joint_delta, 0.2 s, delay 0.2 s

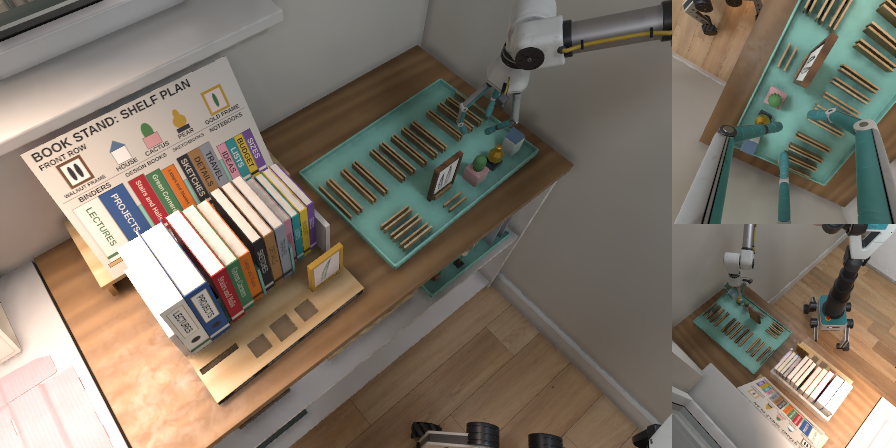R joints 56 114 -79 109 94 -63 36, 251 -707 155, 3 -3 -100, 76 -64 5, 56, tips 0 -9 199, 40 24 200, -41 24 200. Torso joints 404. Base. Camera 456 120 1007, 9 -51 -85, -99 -17 0

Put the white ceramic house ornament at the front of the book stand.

R507507426374569531330499t500500500i501500501m500500500 B500500500
